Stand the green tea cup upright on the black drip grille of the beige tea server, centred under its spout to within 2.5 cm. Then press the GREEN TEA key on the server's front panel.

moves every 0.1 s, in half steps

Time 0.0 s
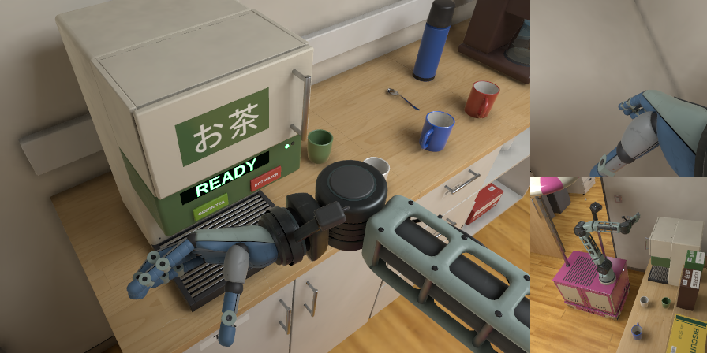C545 R475595300454524414411480542081t513490603i518589604m503590605r489590602l476588586e588600253

R500498498
R506502504
R514510514502502498500
R528522530502506496500
R542532546502508496500
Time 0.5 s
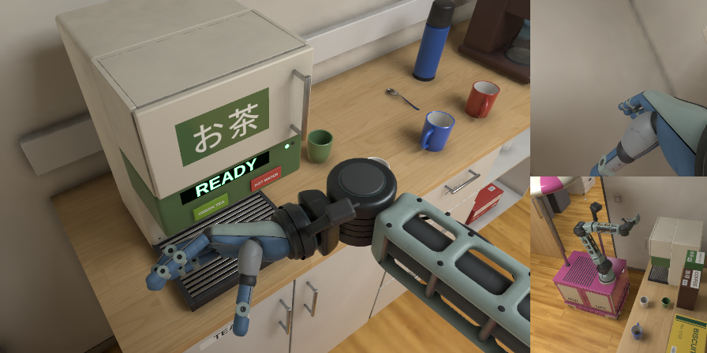C545 R478598304453525415412481543081t513490603i518589604m503590605r489590602l476588586e588601253

R550538558504510494500
R556544566506510492500
R560548568504512492500
R562548568504512492500
R562548568506512492500e482494510
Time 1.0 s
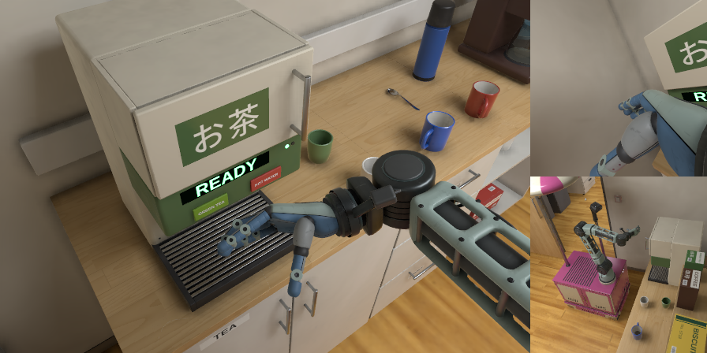C545 R493610322446531422416484552081t513490603i518589604m503590605r489590602l476588586e587600253

R564546570506512492500e478492516
R564546570504512492500
R562544570504512492500
R562542570504512492500
R560542570504512492500
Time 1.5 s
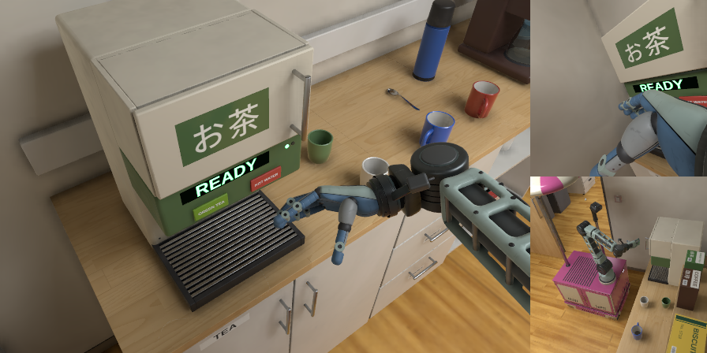C545 R512624344439539431422488562081t513490603i518589604m503590605r489590602l476588586e582598260

R560542572506512492500
R560540576506512492500
R558538578504512492500
R556536580504512492500
R554534580506512492500
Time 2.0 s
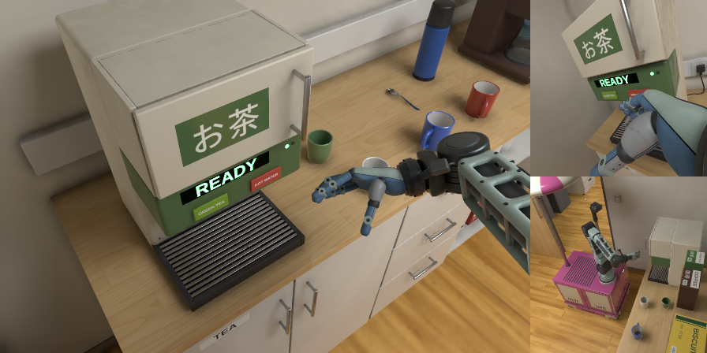C545 R528636367435546440429491570081t513490603i518589604m503590605r489590602l476588586e577594275

R550532584506512494500
R544530586506512494500
R540528588506510492500
R538526590506510492500
R532526592506510494500
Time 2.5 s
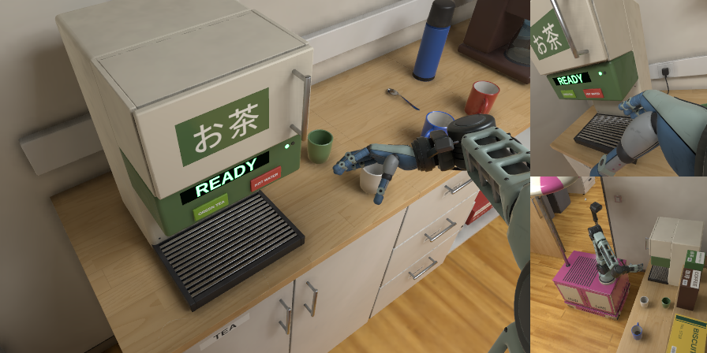C545 R539644392432554450436491576081t513490603i518589604m503590605r489590602l476588586e572593296

R526524596506512494500
R522522596506510494500
R518522596506508494500
R514524598506510496500
R510522596508510496500
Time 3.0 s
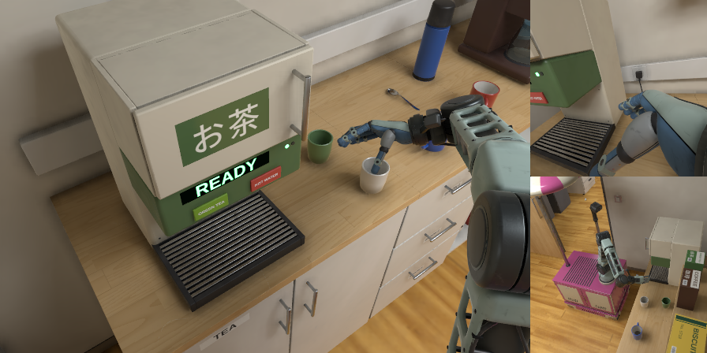C545 R545652420431560459443490582081t513490603i518589604m503590605r489590602l476588586e568597320

R508522598508508496500
R506524598506508496500
R504526596506510496500
R502528596508510496500
R502532596508508496500
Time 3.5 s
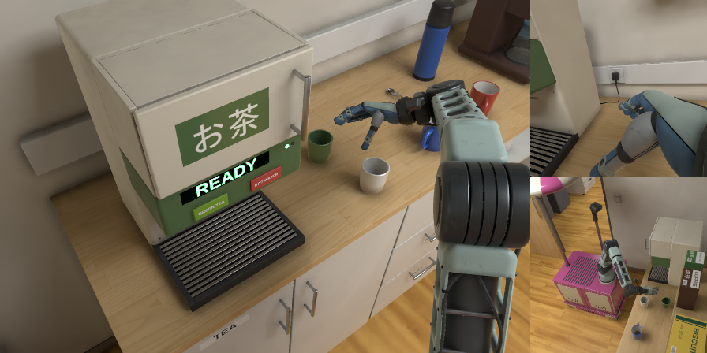C545 R546659445431565467448488585081t513490603i518589604m503590605r489590602l476588586e566606343

R500536592506508496500
R500540590506508496500
R498544584506508496500
R496546572504506496500
R496538554504504496500
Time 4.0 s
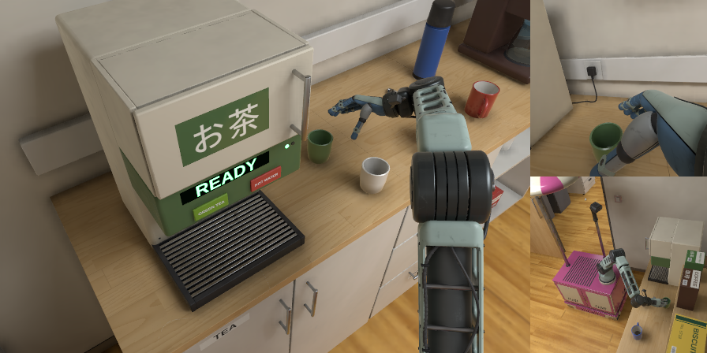C545 R546672471432569475453486587081t513490603i518589604m503590605r489590602l476588586e565619363

R498528536502504498500
R498514518
R498504504
R498498498
hold
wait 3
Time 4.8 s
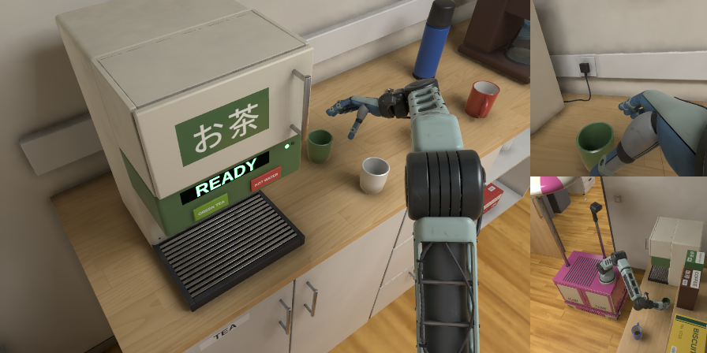C545 R545675475432570476455485588081t513490603i518589604m503590605r489590602l476588586e565623367

R500494496
hold
hold
R498496496
hold
R498498498
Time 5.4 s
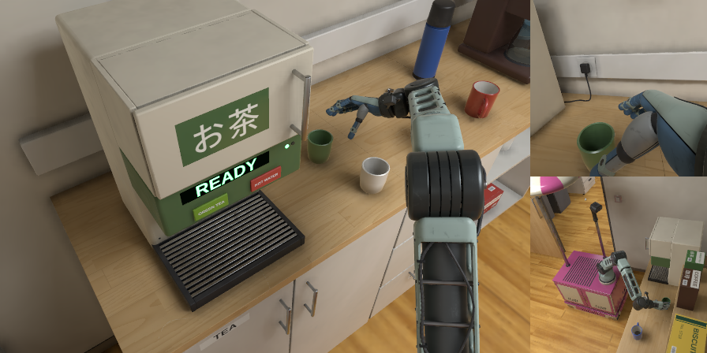C545 R545675475432570476455485588081t513490603i518589604m503590605r489590602l476588586e564622367

R496510500
R488524504
R476538502
R466548498
R462544492
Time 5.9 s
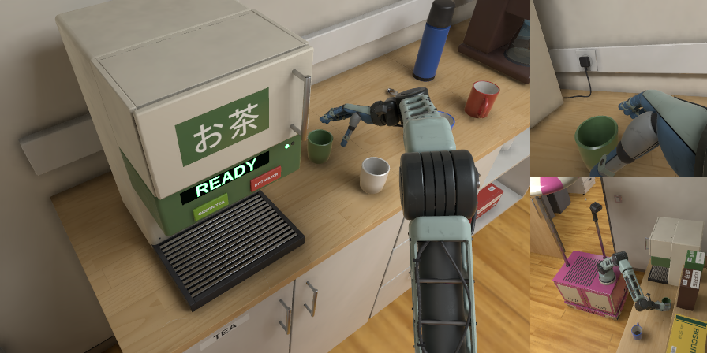C545 R542682476432569476455486588081t513490603i518589604m503590605r489590602l476588586e563624369

R464538488
R470526488
R478518492
R488508494
R496502496
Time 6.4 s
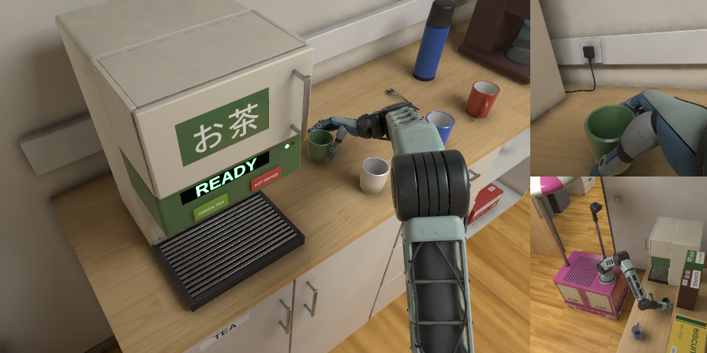C545 R534691474432569476455486588081t513490603i518589604m503590605r489590602l476588586e560625369

hold
hold
Rt500504501i500496501m500496500r500496500l500497502
Rt500512501i500488501m500488500r500488500l500491504
Ri500487501m500488500r500488500l500491504
Rt500512500i500489500m500488500r500489500l501492503
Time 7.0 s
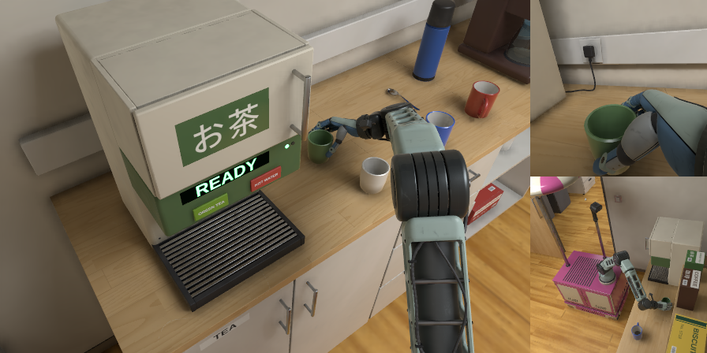C545 R534691474432570476455486588067t513499605i518578606m503579605r490579602l476580589e560625369

Rt500505501i500500501m500501500r500497500l500497501
Rt501521501i500494501m500499500
Rt502535497i499484501m500495500
Rt502538495i499478500m500492500
R500494498t502538493i500477499m500490499r500498500l500499501
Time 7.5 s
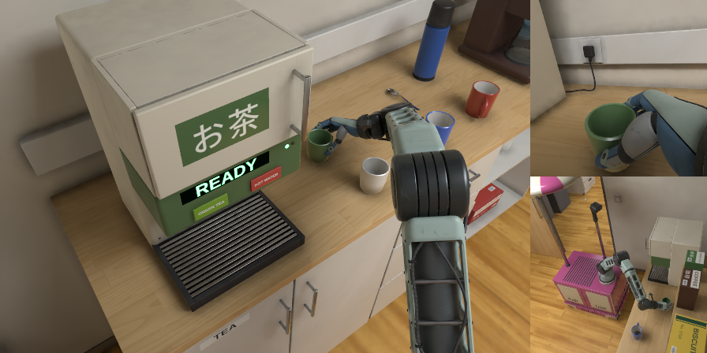C545 R534691474432570476455486588061t513504605i517578606m503577606r489576602l476577590e560625369

R498484496502502500500
R496470490r500498500
R490452472500504500500t504538492i499479499
R484444454500506500500
R476446432502506500500
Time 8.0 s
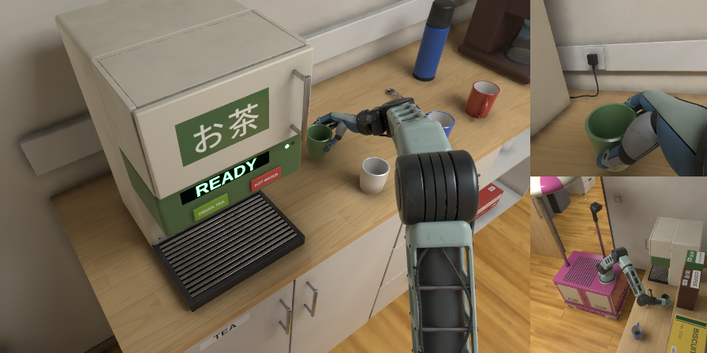C545 R531683469431570479457485589060t512504605i518577605m503576605r490574602l476576591e559618361

R472458416500506498500
R468468406500506500500e488444408
R468476404500504500500
R468482402500504500500
R468484404500504500500
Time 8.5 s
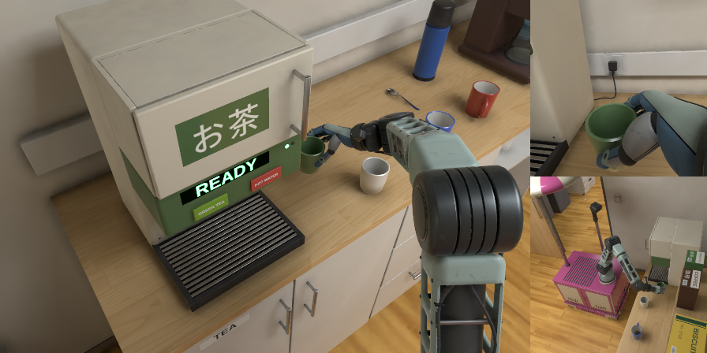C545 R523675445430570483462485591060t512504605i517577605m503576605r490574602l476576591e558603336

R466486402500504500500
R466488402500504498500
R468488402500504498500
R466490402500504500500
R466494402500504500500
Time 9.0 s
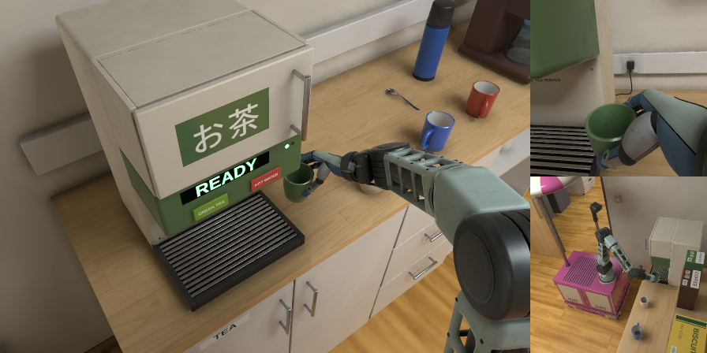C545 R515673421430570486466485593060t512504605i517577605m503576605r490574602l476576591e564595311

R468496404500504500500
R468500404t505537493
R468504406500502500500
R470508412500502500500
R474512424500502500500
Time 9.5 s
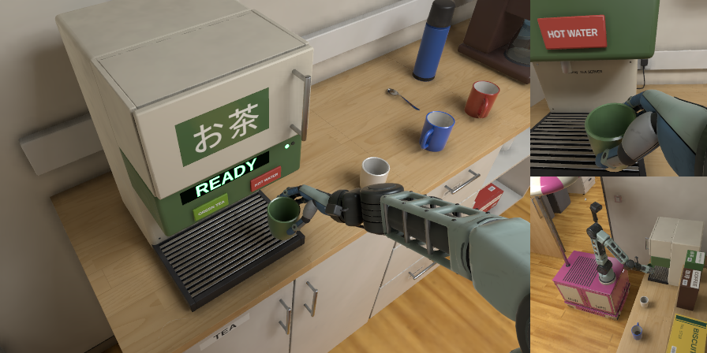C545 R505675393429570488469485594060t513504605i517577605m503576605r490574602l476576591e572593290

R480512444
R488508466
R494504482
hold
hold
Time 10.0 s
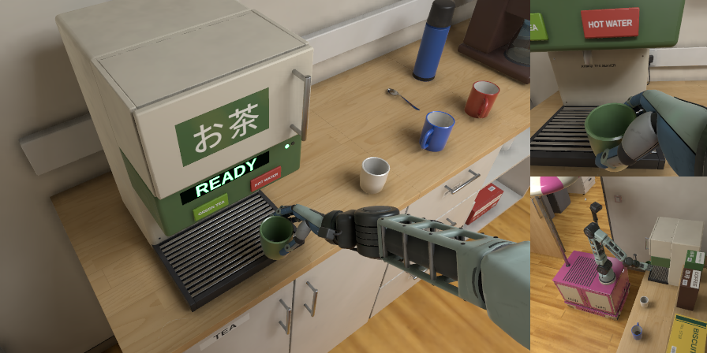C545 R502677384429570488470485594060t513504605i517577605m503576605r490574602l476576591e575593284

hold
hold
hold
R502498500
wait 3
R488500504
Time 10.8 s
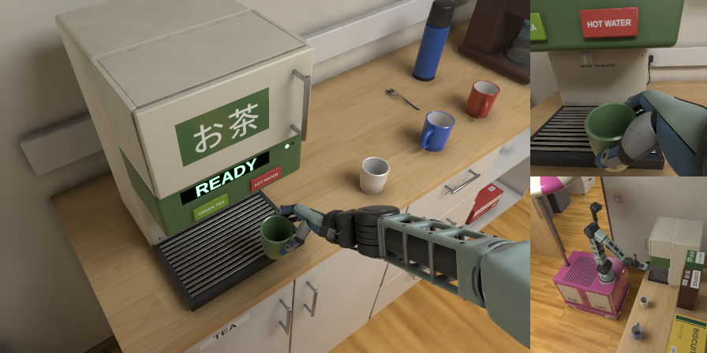C545 R502677385429570488470485594060t513504605i517577605m503576605r490574602l476576591e575593285

R474502512500502500500
R456506520
R440506528
R428510534t502537493i500478499
R428510534
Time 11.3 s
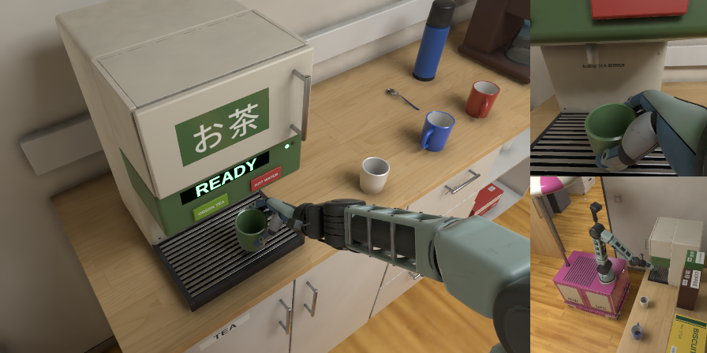C545 R488679391429570489470485594060t513504605i517577605m503576605r490574602l476576591e567593295

R434508530
R444506524
R464506516
R478506510
R488508504
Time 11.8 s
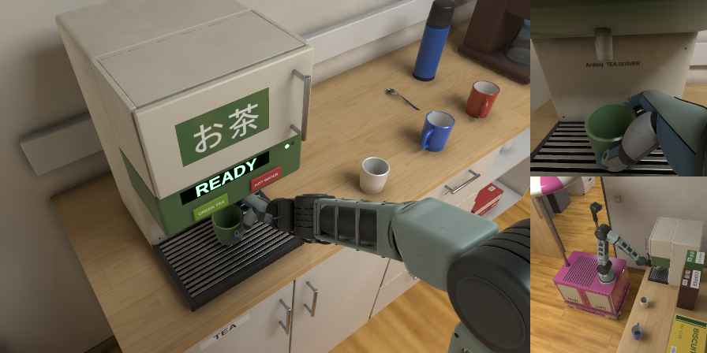C545 R475683398429570489470485594060t512504605i518577605m503576605r490574602l476576591e559595305

R494510502
R498506500500502500500
hold
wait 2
R500500500t502519499i499489501m500495500
Rt499500500i500499500m500499500
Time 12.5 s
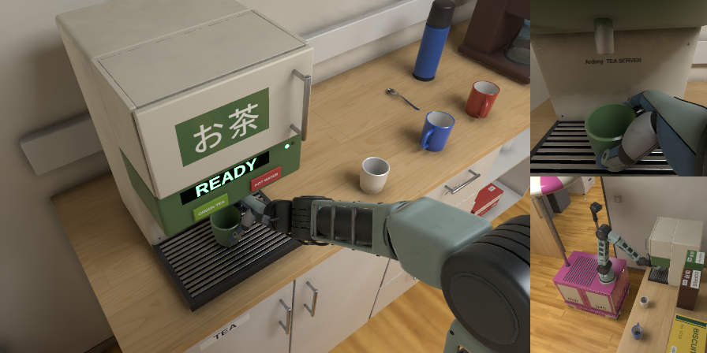C545 R474684398429570489471486595060t512504605i518577605m503576605r490574602l476576591e558595307

R500498500t500499500i500501500m500502500r500502500l500501499
R500498500t499498500i500502500m500503500r500503500l500503499
R500498502t500498500i500504500m500504500r500505500l500504498
R502498502t500493500i500508500m500509500r500512500l500509496
R514494504t500489498i500508499m500510500r500510500
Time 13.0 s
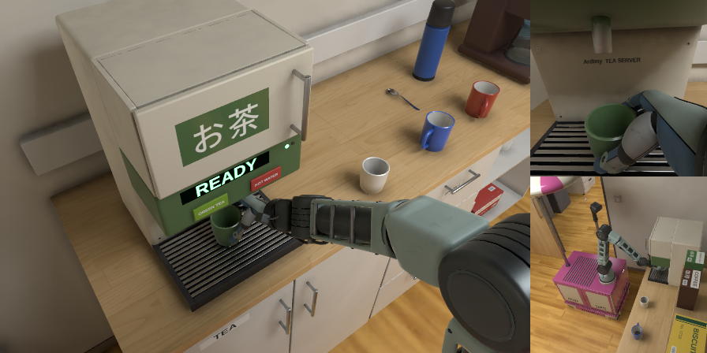C545 R474684399429570489471486595069t512499605i518582605m503580605r489579602l477578591e558595307

R530492506t500492499i500505499m500508500r500507500l500506497
R552486508t500496499i500502499r500504500l499506497
R568482502500502502500
R570476472500506504500
R562470438498512504500l500502499
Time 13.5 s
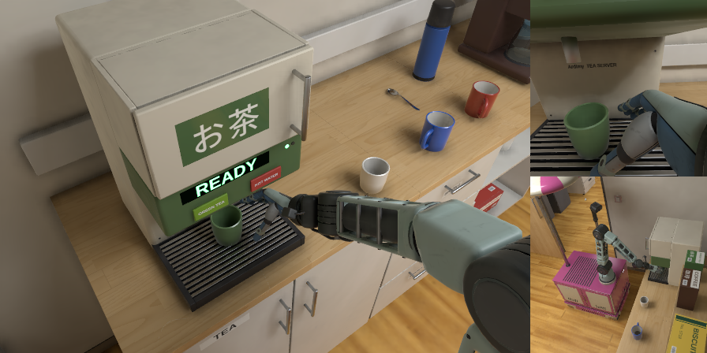C545 R489680398428569491473485595081t512490603i518586605m503590605r489590602l476587586e564594301

R550462416498514506500i500503499
R540458408498516506500
R528452406498518508500
R518444406496520508500
R504438412496522508500
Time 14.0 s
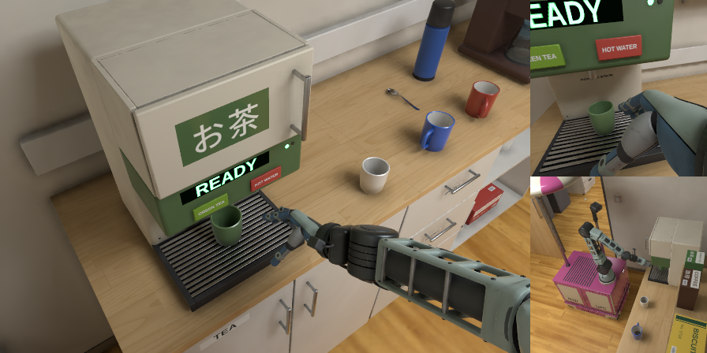C545 R498670377423564500488486598081t512490603i518588605m503590605r489590602l476588586e584596269

R490436418496522510500
R480436426498522510500
R476440438498518508500
R478452456498514506500
R484470474498508504500
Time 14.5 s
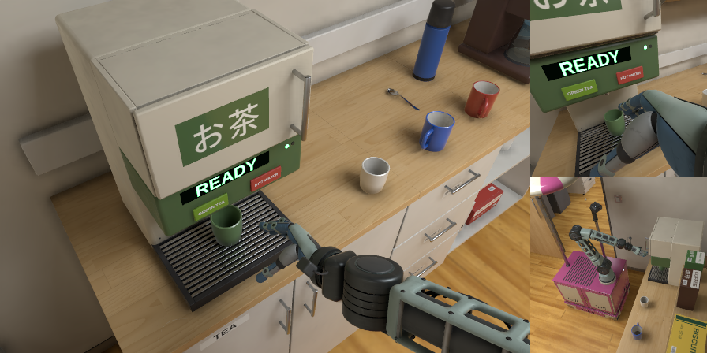C545 R494653358419558514509489599081t512490603i518588605m503590605r489590602l476588586e602603254

R490486486
R496494494
hold
hold
hold
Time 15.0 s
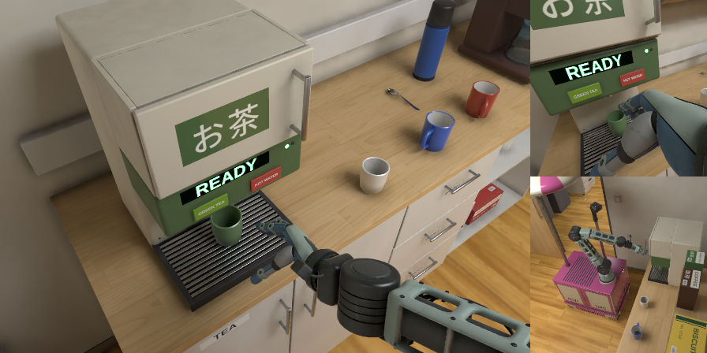C545 R492651356419557515511490599081t512490603i518588605m503590605r489590602l476588586e604604255

R500500500500502500500t515507502i501505498m500503499r500501499
Rt540532497i502515493m500513497r499507497l499501499
R500498498500500500500t549558483i504526483m500522493r498513495l497503498
R500498498t531574466i504525481m500530485r497524487l494509493
Rt496568462i503518484r497521486l491516486
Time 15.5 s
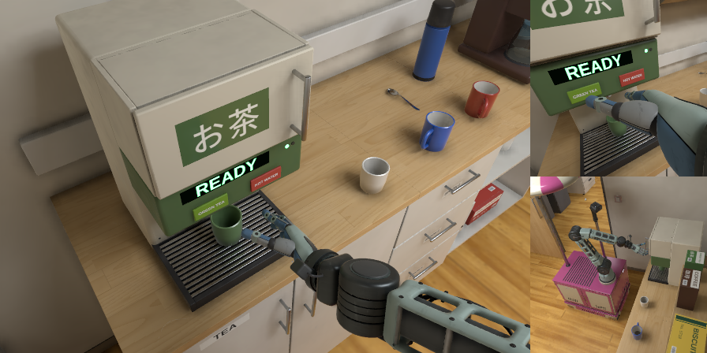C545 R492651356419557516512490599046t568557580i522613590m503618595r487610593l472592583e603604255

Rt481543475r498514489l493511489
Rt487516491i500503497m501506495r499507493
Rt493503501i501500500m501497503l499502498
Rt495494508i501491508m500458518r501481512l500495504
Rt490489512i502485512m500417500r504434513l505463515
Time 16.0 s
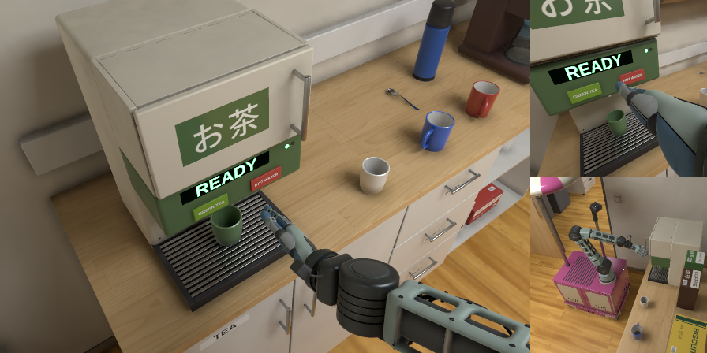C545 R492651356419557516512490599019t549583568i523616587m504613598r486615588l467601575e603604255

Rt483484512i501479514m501420464r506415480l512434497
Rt481488506i501486508m502454451r505439450l513440468
Rt487494502i501492504l515471461
Rt495497500i500494503
Rt500497502m500500494
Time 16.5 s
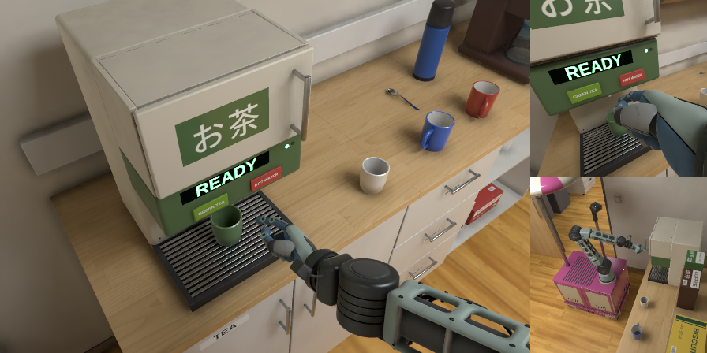C545 R492651356419557516512490599000t527568578i524594601m504533557r492531550l482531549e603604255

R498498498t501497501m500501496l500500496
R488494496t500498501l500501497e488498498
R476490494t500499500l500500498e480494500
R458484492l500501499e472490508
R444480490
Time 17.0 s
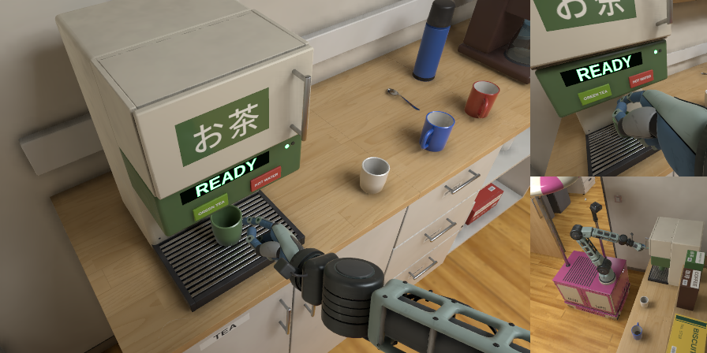C545 R485648355419557516512490599000t528565579i524592602m504534554r492531550l482531546e599602255

R440482500
R448486514
R462492522
R474496524
R482496522
